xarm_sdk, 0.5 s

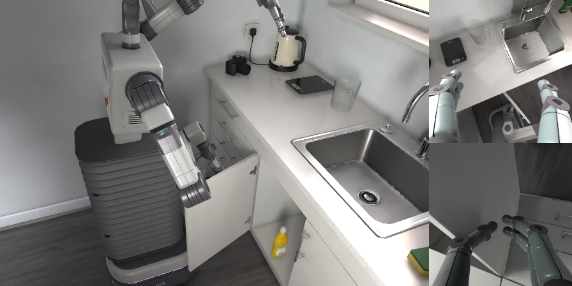R 361 -125 694, 40 -26 -88, -8 95 -31, 7, tips 0 -14 145, 12 10 147, -12 11 147. L 596 -133 1352, 47 -20 -86, -42 -91 -2, 126, tips 0 75 145, 12 -74 147, -12 -74 147. Camera -73 -1208 1736, 28 75 -60, 94 -35 1
right.set_servo_cartesian([361.4, -125.1, 694.1, -160.4, 21.0, -167.9])
right.set_gripper_position(48)
right.move_thumb(0.0, -13.5, 145.2)
right.move_index(11.5, 10.3, 146.7)
right.move_middle(-11.5, 11.3, 146.6)
left.set_servo_cartesian([596.1, -132.8, 1352.0, -178.7, -30.4, -25.4])
left.set_gripper_position(850)
left.move_thumb(0.0, 75.1, 145.4)
left.move_index(11.5, -74.0, 146.6)
left.move_middle(-11.5, -74.0, 146.5)

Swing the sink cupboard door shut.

right.set_servo_cartesian([363.1, -131.1, 693.6, -160.6, 21.1, -167.9])
right.set_gripper_position(0)
right.move_thumb(0.0, -6.7, 143.4)
right.move_index(11.5, 6.0, 145.5)
right.move_middle(-11.5, 6.6, 145.3)
left.set_servo_cartesian([595.8, -132.7, 1352.1, -178.7, -30.4, -25.4])
